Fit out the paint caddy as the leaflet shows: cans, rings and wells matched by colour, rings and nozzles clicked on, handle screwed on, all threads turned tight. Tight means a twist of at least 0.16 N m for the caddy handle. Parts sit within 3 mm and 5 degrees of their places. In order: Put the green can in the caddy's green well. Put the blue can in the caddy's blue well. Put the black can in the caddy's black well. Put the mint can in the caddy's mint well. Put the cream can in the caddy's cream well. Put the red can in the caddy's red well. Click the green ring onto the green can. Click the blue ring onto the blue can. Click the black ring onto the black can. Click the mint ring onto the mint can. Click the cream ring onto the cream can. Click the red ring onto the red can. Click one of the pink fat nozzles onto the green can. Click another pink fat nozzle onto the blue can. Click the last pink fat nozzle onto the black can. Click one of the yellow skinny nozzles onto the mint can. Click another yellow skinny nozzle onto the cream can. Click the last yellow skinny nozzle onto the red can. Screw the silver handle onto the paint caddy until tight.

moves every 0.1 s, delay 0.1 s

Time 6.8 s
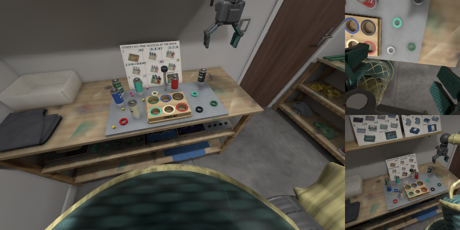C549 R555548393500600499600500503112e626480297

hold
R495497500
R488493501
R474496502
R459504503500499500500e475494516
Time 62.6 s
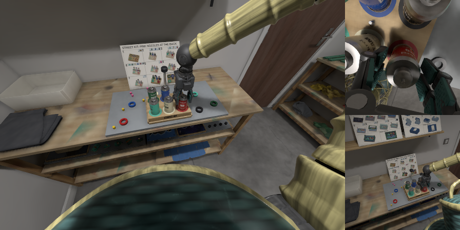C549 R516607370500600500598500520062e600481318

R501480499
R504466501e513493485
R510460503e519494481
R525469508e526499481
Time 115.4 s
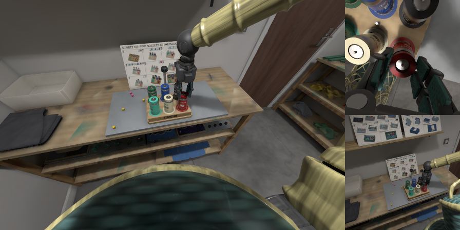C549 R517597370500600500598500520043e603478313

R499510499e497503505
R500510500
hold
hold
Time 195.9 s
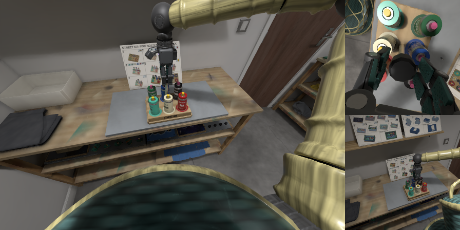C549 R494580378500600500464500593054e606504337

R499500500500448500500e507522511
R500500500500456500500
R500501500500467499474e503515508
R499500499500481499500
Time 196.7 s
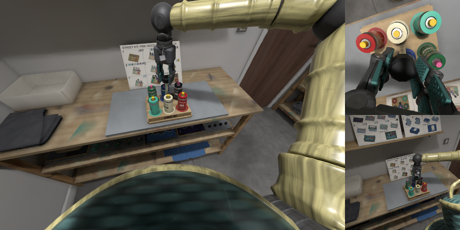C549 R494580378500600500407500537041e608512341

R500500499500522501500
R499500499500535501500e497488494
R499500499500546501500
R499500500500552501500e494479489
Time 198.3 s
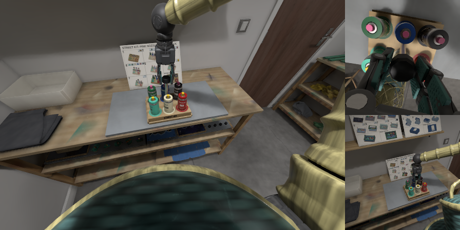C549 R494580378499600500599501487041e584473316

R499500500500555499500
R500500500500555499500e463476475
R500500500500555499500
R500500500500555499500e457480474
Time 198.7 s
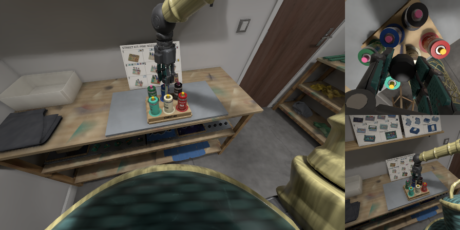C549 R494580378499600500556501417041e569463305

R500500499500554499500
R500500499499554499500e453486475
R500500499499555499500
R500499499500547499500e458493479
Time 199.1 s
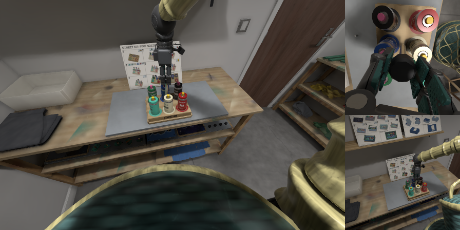C549 R494580378499600500476500403042e550456294

R500499499500535499500
R500499499500520499500
R500499499500507499500
R500499499
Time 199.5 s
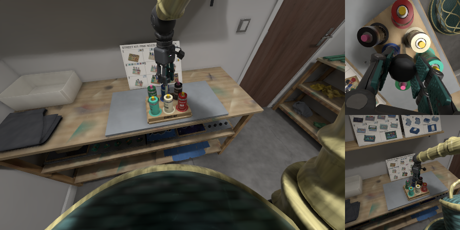C549 R494580378500600500436500423041e541455290

hold
R500499499500500499512
hold
hold
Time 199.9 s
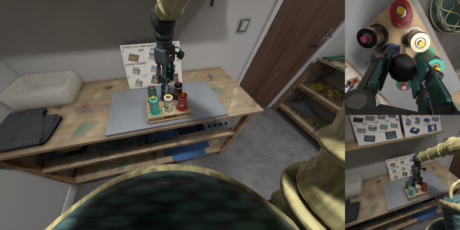C549 R494580378500600500436500423052e540455290

R500500500500499500500
hold
R500500500500491500500
R499500500500480500500
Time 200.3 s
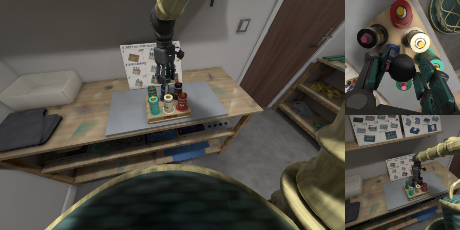C549 R494580378500600500438500422054e542455290

R500500500500466500500e531504516
R500500500500453500500
R500500500500447500500e547511526
R500500500500446500500
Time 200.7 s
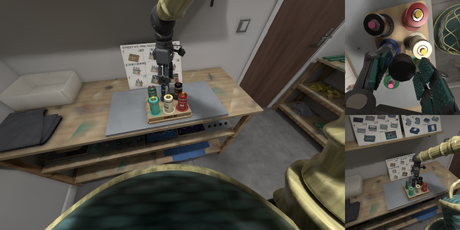C549 R494580378500600500491500400054e558458299

R500500500500445499500e544518527
R500500500500445499500
R500500500499445500500e540523526
R500500500499446500500e538525527
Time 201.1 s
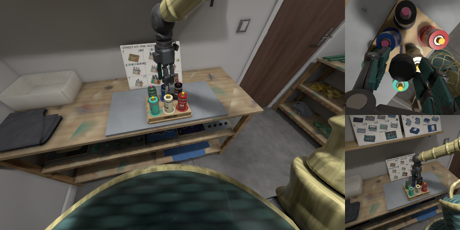C549 R494580378500600500568500427054e576467310

R500501500500446500500
R499501500500445500500e530527524
R499500500500445499500
R500500501500446499500e526528522
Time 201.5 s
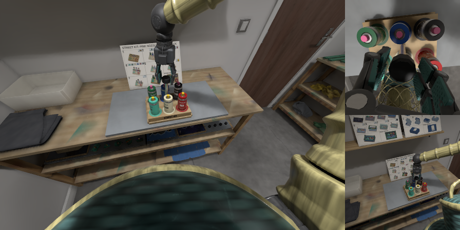C549 R494580378500600500600500502054e589478320

R499500500500446500500
R500501500500445500500e521529520
R500500499500445500500
R500500499500445499500e516528517
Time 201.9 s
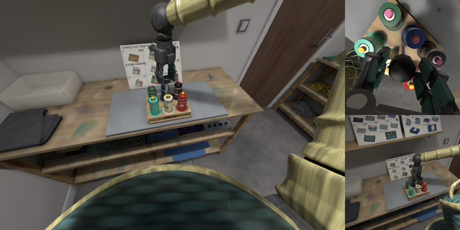C549 R494580378500600500566500575054e599490329

R499500499500445499500
R499501500499445500500e512526516
R500500500500446500500e511526515
R500501500500445499500
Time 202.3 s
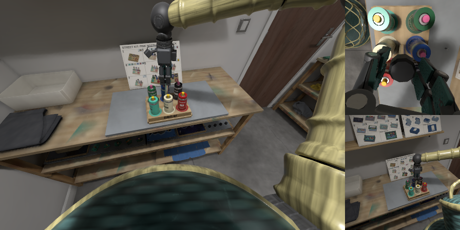C549 R494580378500600500488500599054e605502335

R500501500500446499500e507523513
R499500500500447500500
R500500500500454500500e506520510
R500500499500465500474
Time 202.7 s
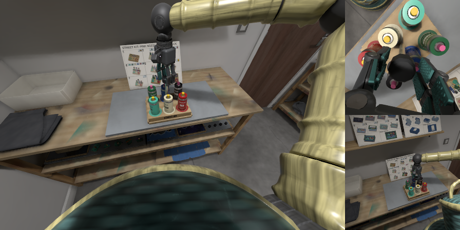C549 R494580378500600500420500560054e608511340

R499500500500478500500
R499500500
hold
hold
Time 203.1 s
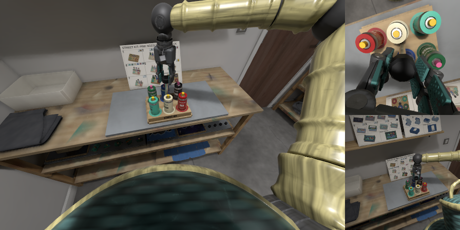C549 R494580378500600500407500536042e608513341

R499500500500507500500
R500500500500519500500e498495498
R499500500500532500500
R499500500500544500500e494483492
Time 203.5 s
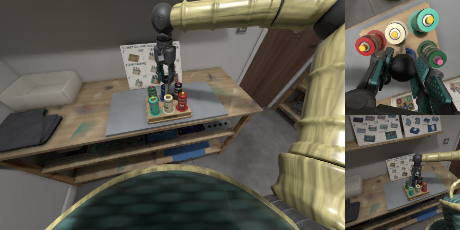C549 R494580378500600500416500554041e607510340

R499500500500551500500
R499500500500554500500e492478488
R499500500500555500500
R499500500500555500500e489476487
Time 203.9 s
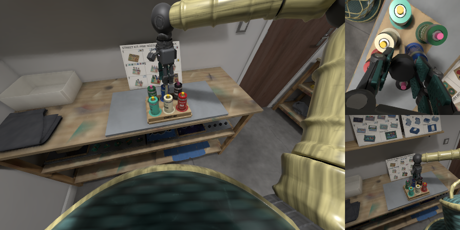C549 R494580378500600500478500598041e604500335

R499500500500547500500
R499500500500532500500
R499500500500522500500
R499500500500518500500e495493496
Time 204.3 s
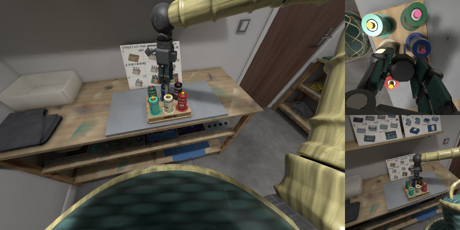C549 R494580378500600500538500593041e600493330

R499500500500518500500
R499500501500518500500
R499500500500526500500e492488493
R499500500500541500500
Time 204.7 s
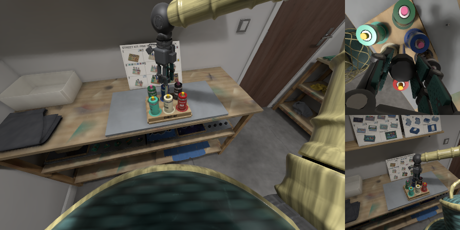C549 R494580378500600500563500578041e598489328

R499500500500551500500e482476484
R499500500500555500500
R499500501500555501500e476473480
R499500500500555500500
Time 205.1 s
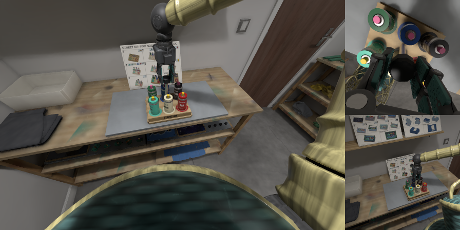C549 R494580378500600500599500512041e589477320

R499500500500555500500e471474477
R499500500500555500500
R500500500501555500500e465475475
R500500500501555499500
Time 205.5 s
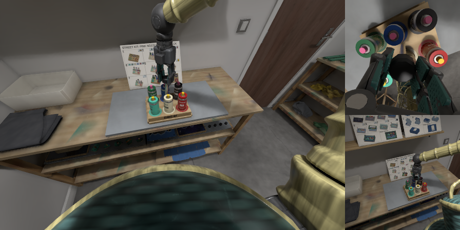C549 R494580378499600499575500434041e576466310

R499500500500555499500e458479474
R500500500500555499500
R500500500500555499500e455484474
R500500499500555499500
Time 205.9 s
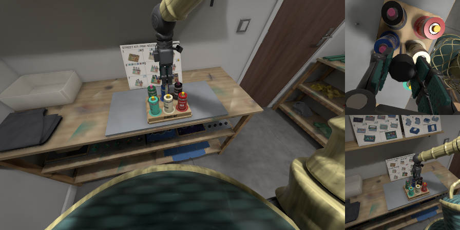C549 R494580378499600500501500400041e557458299

R500500499500548499500e457490477
R500500499500537499500
R500500499500524499500
hold
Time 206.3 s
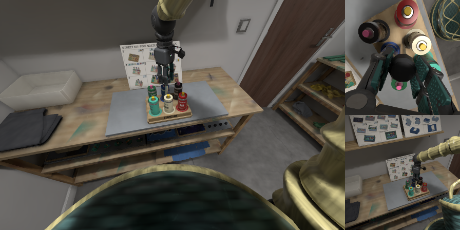C549 R494580378499600500440499420041e543456291

R500500499500502499500
hold
hold
R500500499500499499512
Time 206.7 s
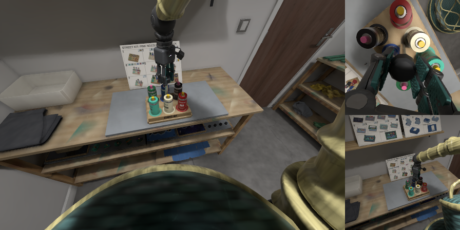C549 R494580378500600500436500423041e542455291

hold
hold
hold
R499499500500493500500
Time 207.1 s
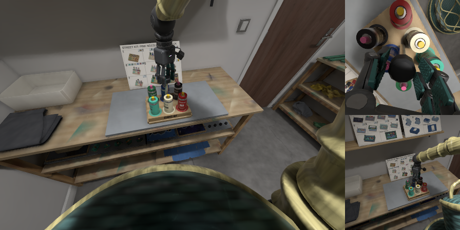C549 R494580378500600500436500423054e542455291

R500499500500483500500e518501508
R500500500500469500500
R500501501500455500500e540508521
R500501501500448500500
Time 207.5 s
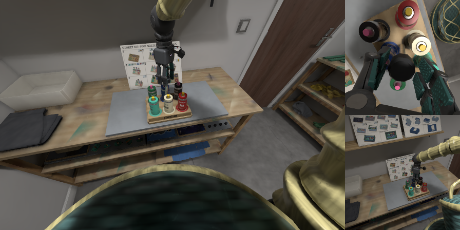C549 R494580378500600500467500406054e553457297

R501500500500446500500e546515526
R500499500500445500500
R500500500500445500500e542520527
R499501500500446500500
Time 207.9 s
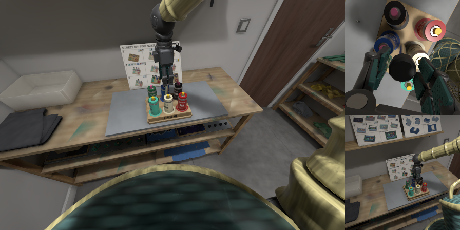C549 R494580378500600500548500412054e572465308

R500501500500445500500e537525526
R500500500500445499500e535528526
R500500500500446499500
R499500500500446500500e527527523
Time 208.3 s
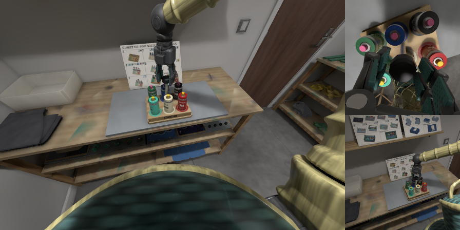C549 R494580378500600500597500476054e587475318

R499500500500445500500
R500501500500445499500e523529521
R500501500499445499500
R500500500499445499500e518528519
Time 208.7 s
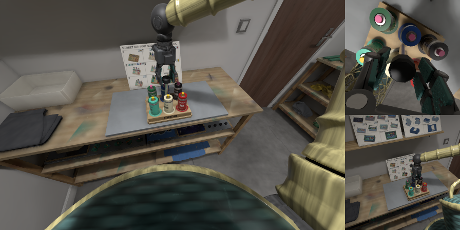C549 R494580378500600500583500556054e597488327

R499500500500445500500
R499501499500445500500e514526516
R500500499500446500500
R500500500500445500500e511526514
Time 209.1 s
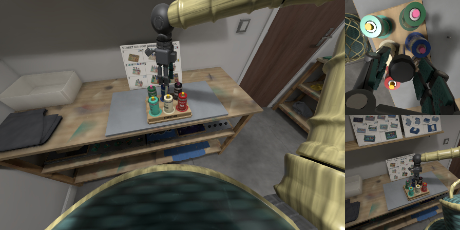C549 R494580378500600500513500599054e603499334

R500500500500445499500e510526514
R500501500500446499500
R499501500500447500500e507522511
R499500499500452500500
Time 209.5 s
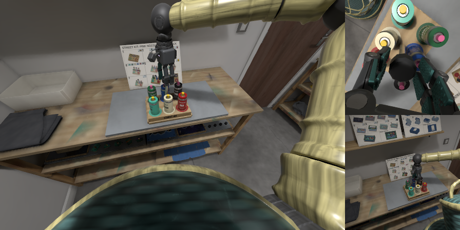C549 R494580378500600500436500577054e607509339

R500500500500462500500e504516508
R500500500500475500474
R499501500500489500500
hold
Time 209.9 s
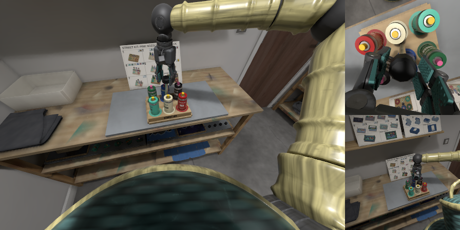C549 R494580378500600500407500537042e608514342

hold
R499500500500505500500
R499500499500516500500
R499500499500529500500e497490495
